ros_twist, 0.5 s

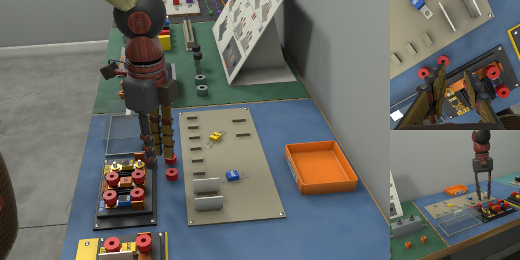R 508 110 80, 0 0 -100, -26 -97 0, 31. Camera 696 -511 583, -15 81 -57, 99 15 -4

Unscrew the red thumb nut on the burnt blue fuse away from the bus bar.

twist: {linear: {x: -0.065, y: -0.070, z: 0.005}, angular: {x: 0.01, y: 0.00, z: -1.95}}
gripper: {position: 0.031}
